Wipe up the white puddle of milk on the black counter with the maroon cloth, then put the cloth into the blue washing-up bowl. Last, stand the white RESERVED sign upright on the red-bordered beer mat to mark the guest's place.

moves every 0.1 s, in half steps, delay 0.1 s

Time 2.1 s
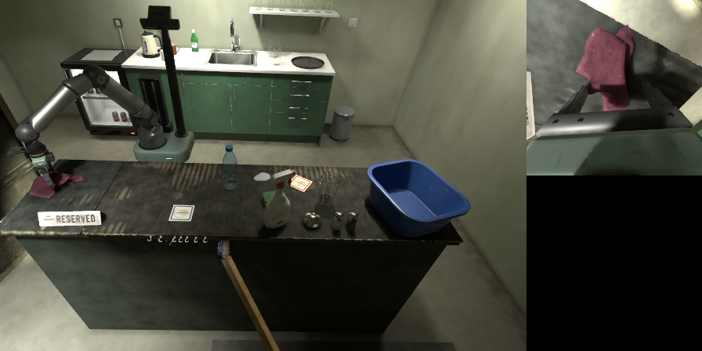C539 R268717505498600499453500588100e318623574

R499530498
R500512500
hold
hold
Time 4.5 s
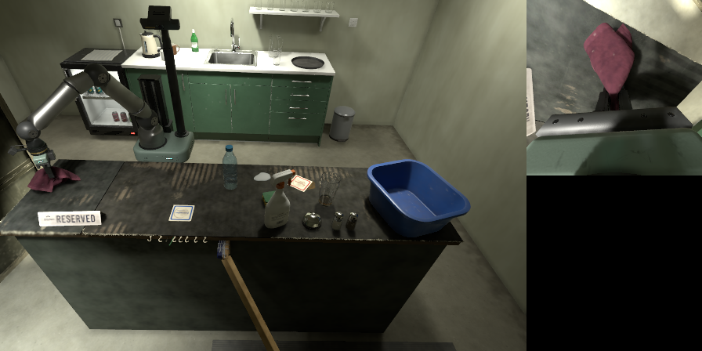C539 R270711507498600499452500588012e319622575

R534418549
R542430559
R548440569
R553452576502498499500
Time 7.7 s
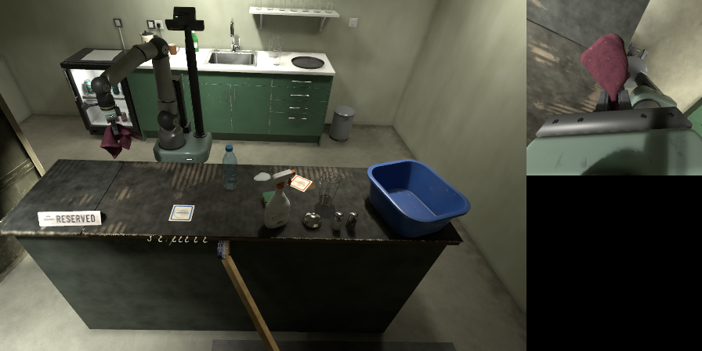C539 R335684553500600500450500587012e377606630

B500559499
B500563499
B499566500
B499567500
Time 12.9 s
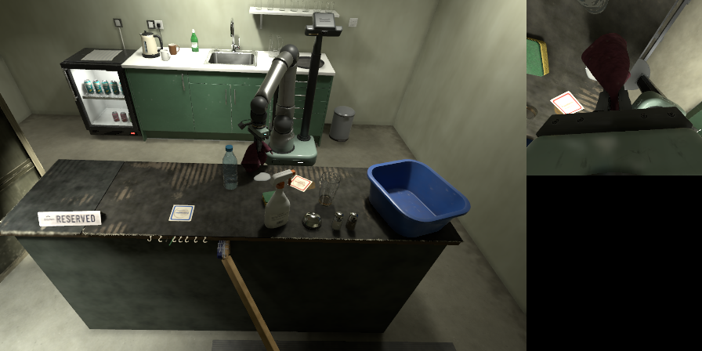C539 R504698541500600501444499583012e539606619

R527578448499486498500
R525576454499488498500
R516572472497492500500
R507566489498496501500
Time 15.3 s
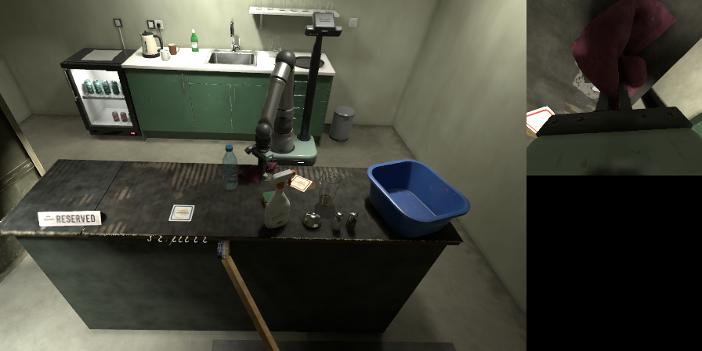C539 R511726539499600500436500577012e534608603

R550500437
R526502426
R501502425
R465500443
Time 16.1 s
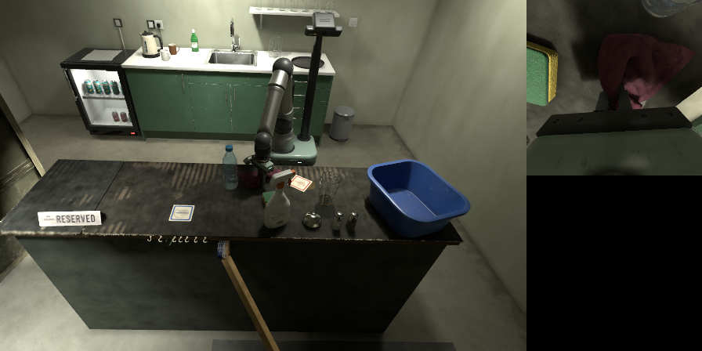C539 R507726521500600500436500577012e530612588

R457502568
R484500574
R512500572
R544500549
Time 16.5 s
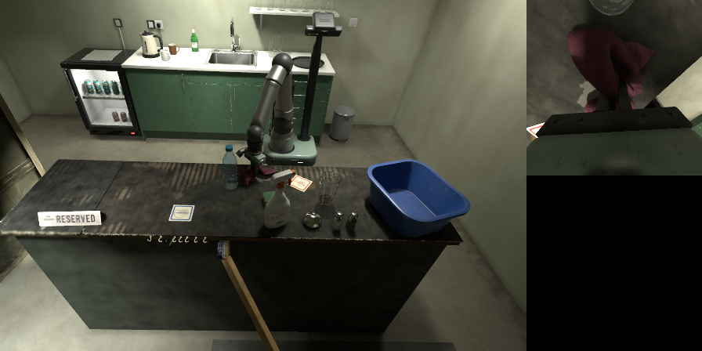C539 R500726536500600500436500577012e530609597

R566500519
R572502484
R566502458
R554500439
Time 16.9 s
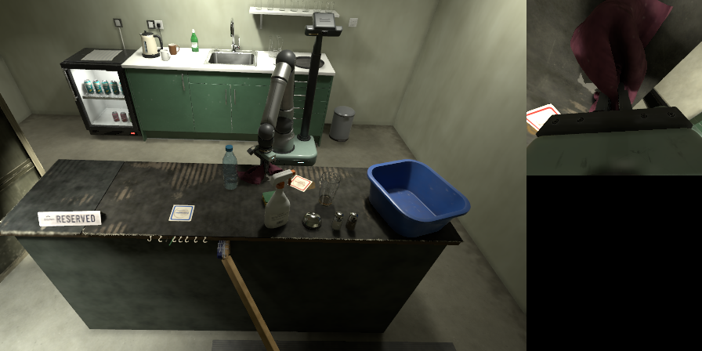C539 R514726537499600500436500577012e534608603

R535500429
R503502426
R476502435
R449500469
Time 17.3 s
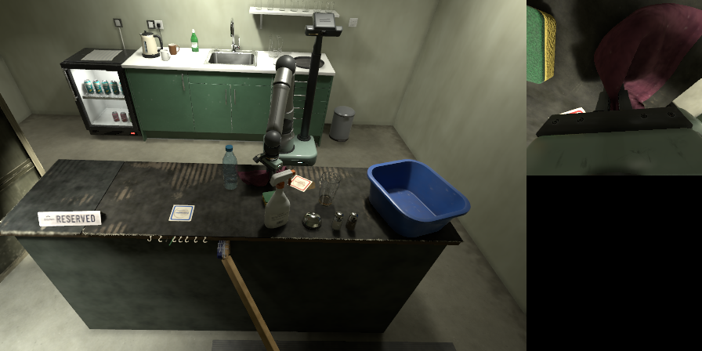C539 R517726521500600501436500577012e533611589

R433500505
R433500538
R451500557
R487500564
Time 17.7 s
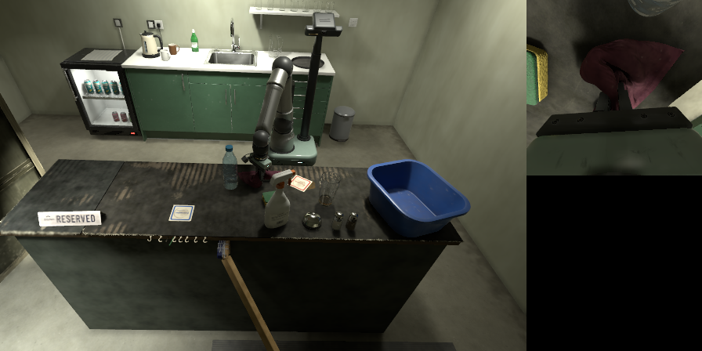C539 R505726525500600500436500577012e530611590

R519498556
R539488520
R546474487
R545444480499498498500
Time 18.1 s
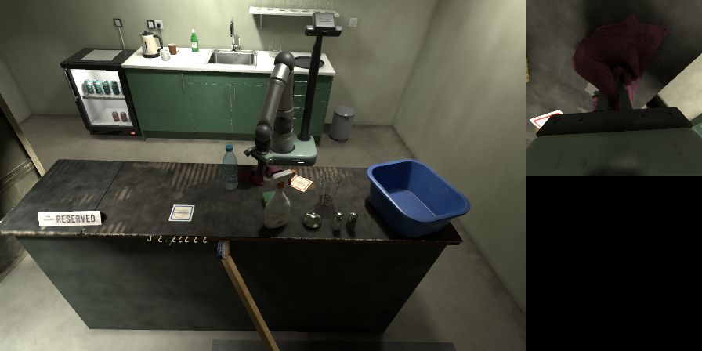C539 R510724533500600500436500577012e533609599

R545416490498498497500
R555410495498498497500
R565416489498498497500
R572422488498498497500
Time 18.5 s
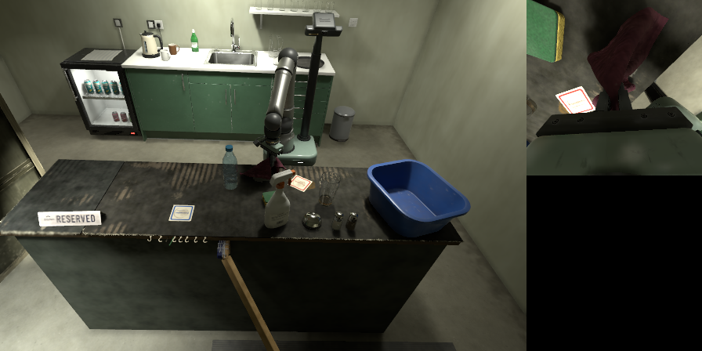C539 R521707530501600498435502576012e537607608

R579428491498498497500
R584434490498498497500
R585438488496498495500
R582444488
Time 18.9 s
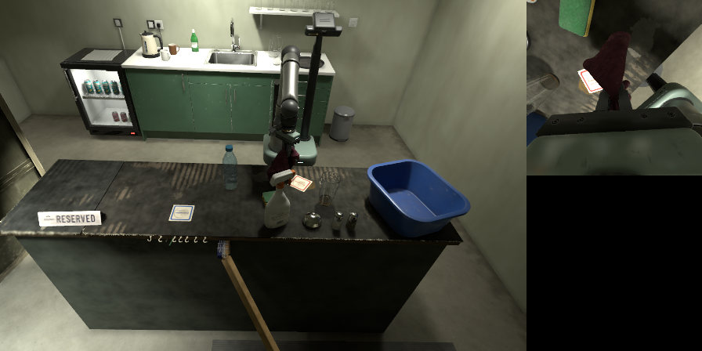C539 R539691528503600496434505575012e541606616

R578448489498498497500
R562462491
R542474495498498497500
R520488497
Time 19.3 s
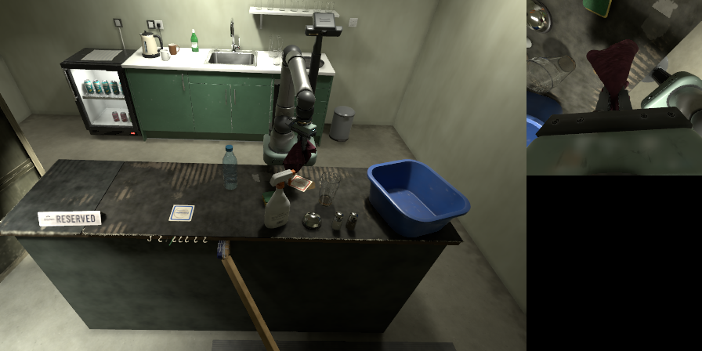C539 R555681526505600495434507575012e542606617

hold
hold
hold
hold
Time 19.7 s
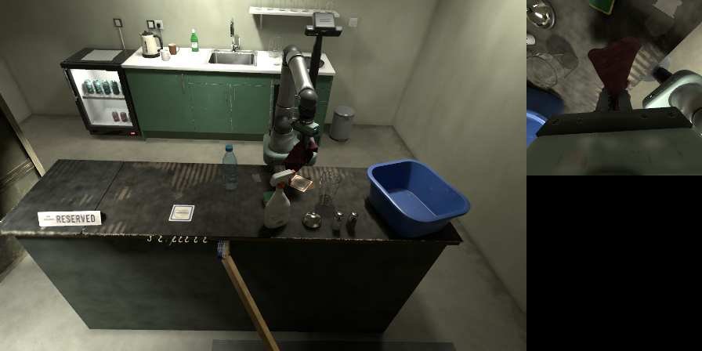C539 R556680526505600494434508574012e542606618

hold
hold
hold
hold
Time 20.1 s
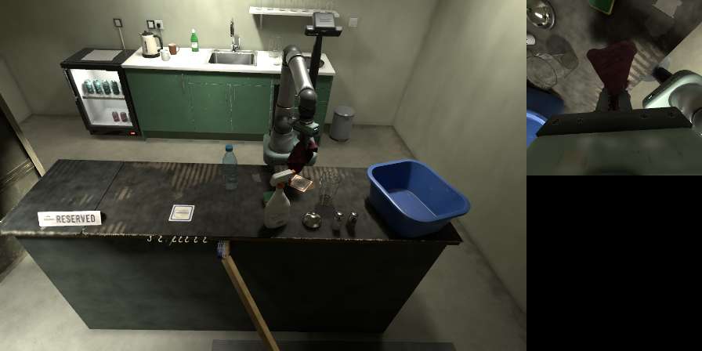C539 R556680526505600494434508574012e542606618

hold
hold
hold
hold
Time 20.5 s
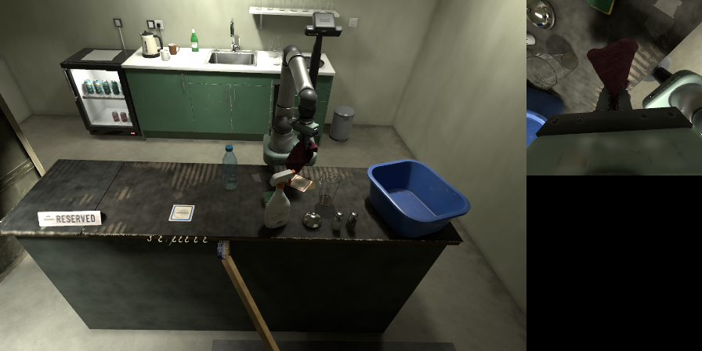C539 R556680526505600494434508574012e542606618

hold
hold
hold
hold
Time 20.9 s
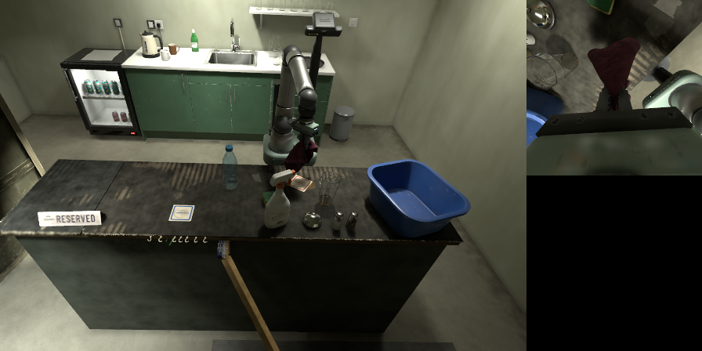C539 R556680526505600494434508574012e542606618

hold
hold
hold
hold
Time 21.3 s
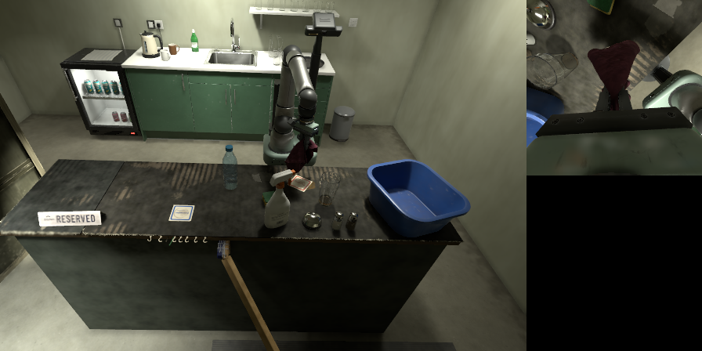C539 R556680526505600494434508574012e542606618

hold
R525486493499498498500
R551470487496496498500
R574460484496496498500
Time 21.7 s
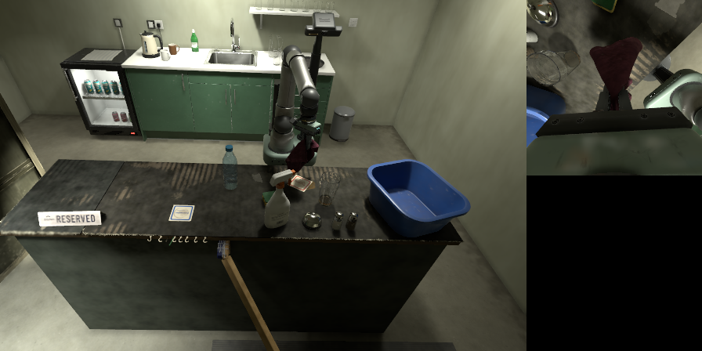C539 R560678524506600494433509574012e542606617

R588454482495498497500
R594454477495496497500
R597456477495496497500
R598460476495496497500
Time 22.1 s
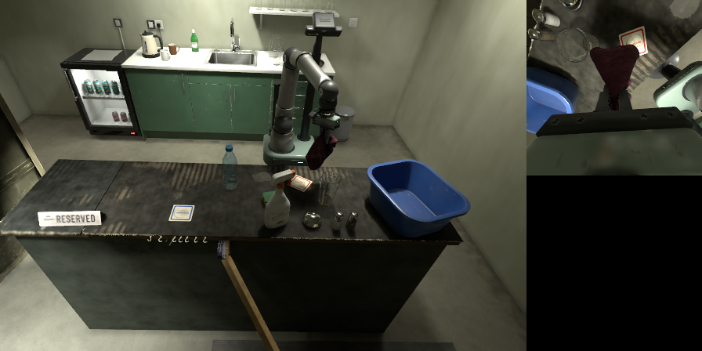C539 R579668520507599491431512572012e543606612

R600464474495496497500
R600468472495496497500
R602474470492496496500e519516434
R603480469492496496500e525522432
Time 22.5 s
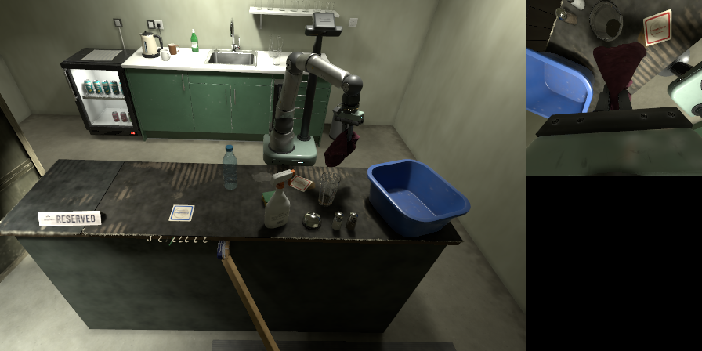C539 R602660514509599487430516570012e547608600

R601486466495496497500e538526429
R603496466495496497500e548532429
R602504465493496495500
R600516462492496496500
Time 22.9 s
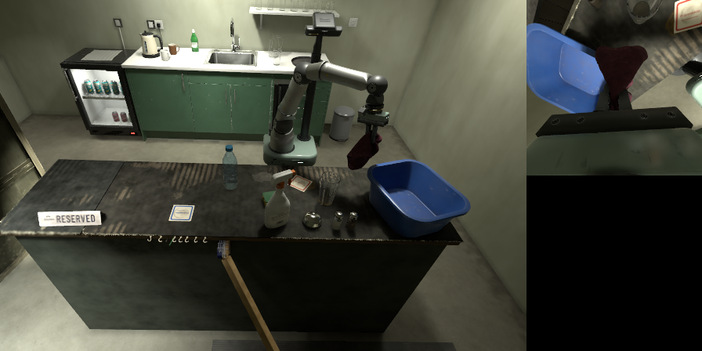C539 R624658507512598484429520567012e555614583

R597528458493496498500
R592542458493496498500
R583552457492496496500
R574562459493496495500
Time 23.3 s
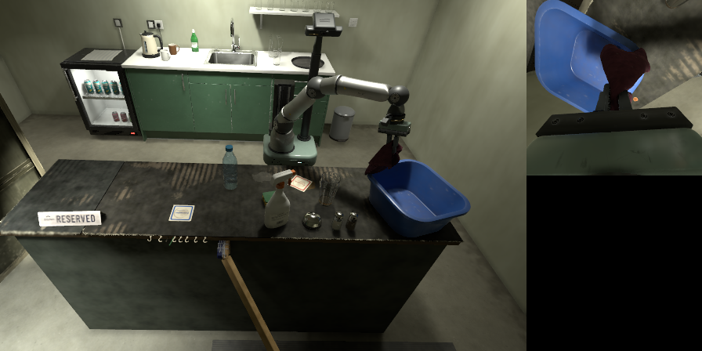C539 R645665497513597480427524564012e570626570

R567574459495496497500
R559582458493496498500
R551586462493496498500
R543590464493496495500
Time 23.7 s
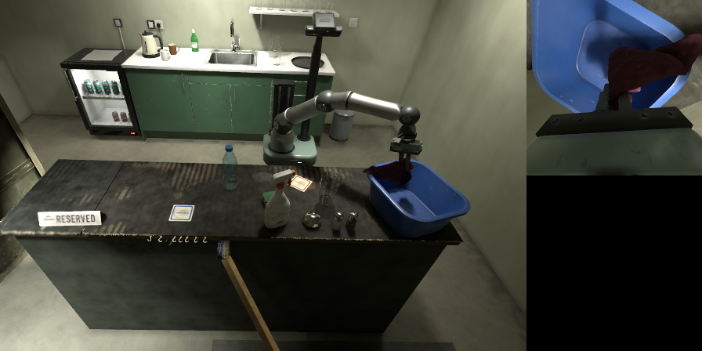C539 R661685487516596476426528561012e584641560

R535594464493496495500
R528588468493498498500
R522582473494498499500
R515564480496498498500
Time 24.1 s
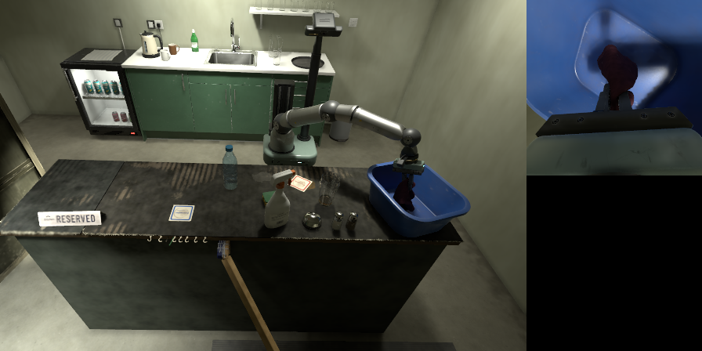C539 R667703481518594472425531559012e588648557

R509544485
R505522493
hold
hold
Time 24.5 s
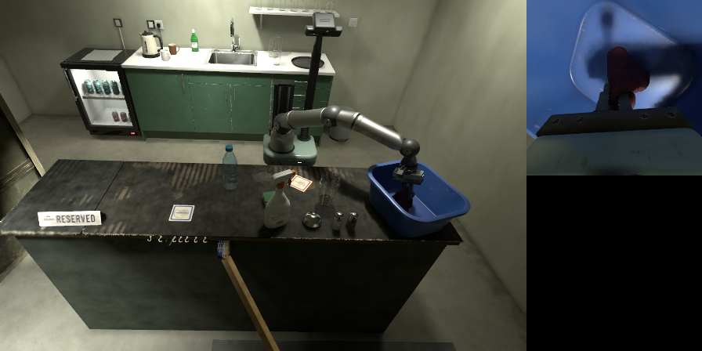C539 R669711478518594472425532558012e590653554

hold
hold
hold
hold
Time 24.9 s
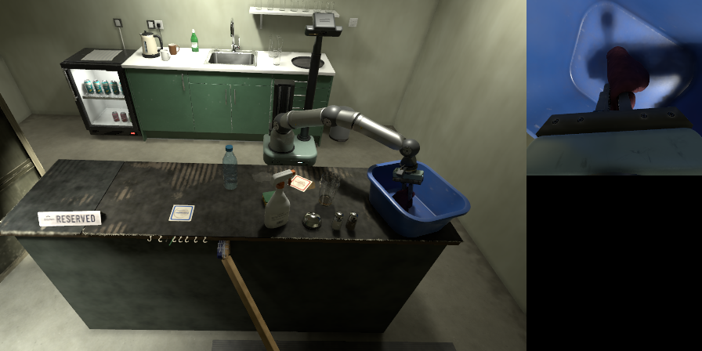C539 R669711478518594472425532558012e590653554

R500500500500500500540
R500500500500500500540
R500500500500500500540
R500500500500500500530
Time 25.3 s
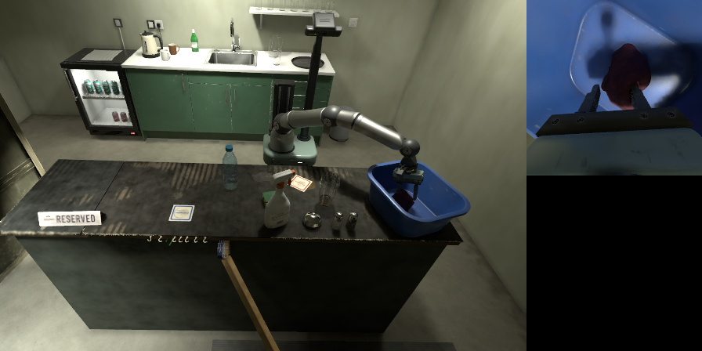C539 R669711478518594472425532558066e590653554

hold
hold
R495488504
R487468510504502502500
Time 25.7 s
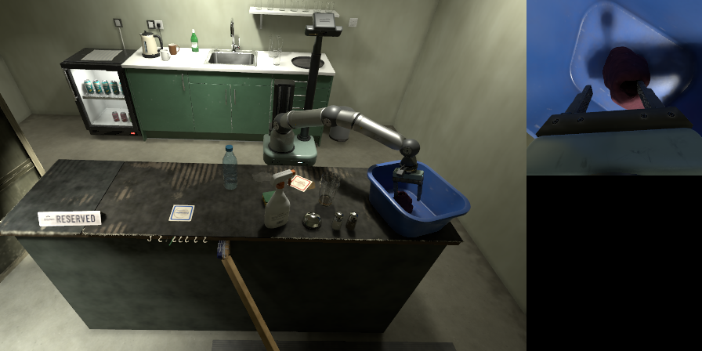C539 R669710479518594472425532558082e590653555

R475446520507504502500e479474506
R461432528508504504500e467456511
R449426533508504504500e462448517
R443428535508506504500
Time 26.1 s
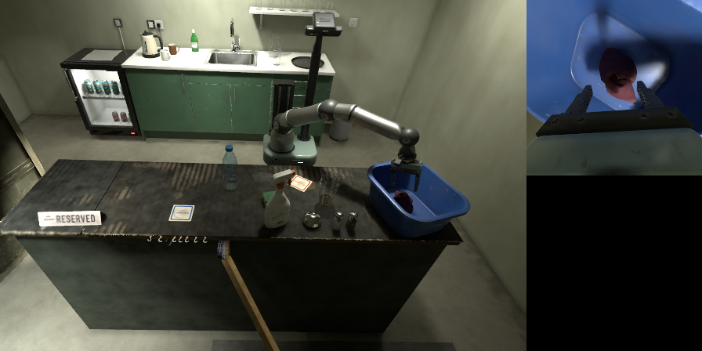C539 R662698483516596476426528562082e586647556

R439432536509506505500
R436434535509504505500
R433436535511504504500
R431436535511506504500
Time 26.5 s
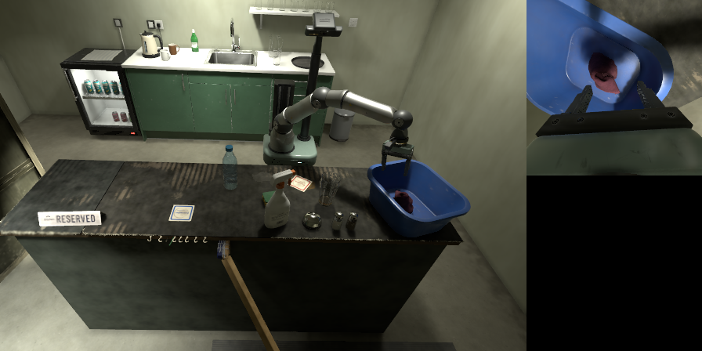C539 R648683491512598482428521566082e576635562

R429438533509506505500
R429442533509506505500
R428444534509506505500
R425442534509506505500
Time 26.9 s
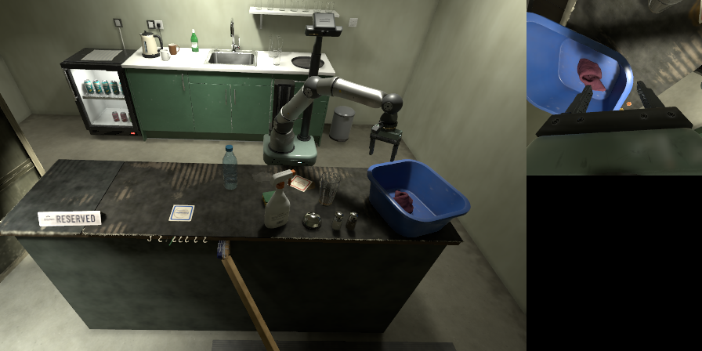C539 R632669499508599488431514571082e566625569

R429446533509506505500
R432450531509504505500
R443458525507504505500
R459470520
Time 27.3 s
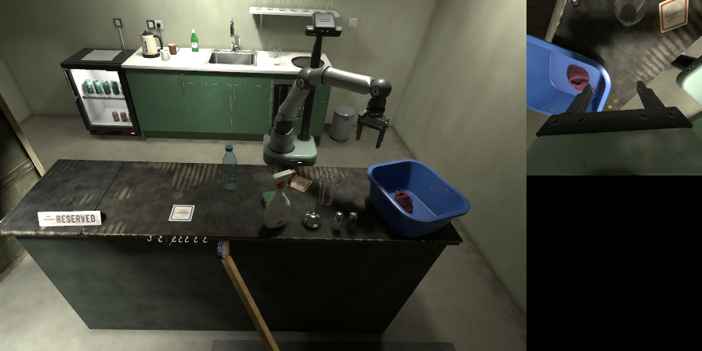C539 R617657506504600494433507574082e558618577

R477484510502502503500
R491494505
hold
R500500500
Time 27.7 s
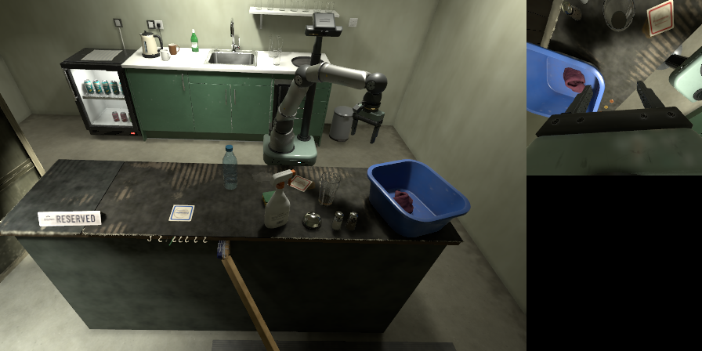C539 R613654508502600496434505575082e556616580

hold
B500499500
B500495498
B500489496
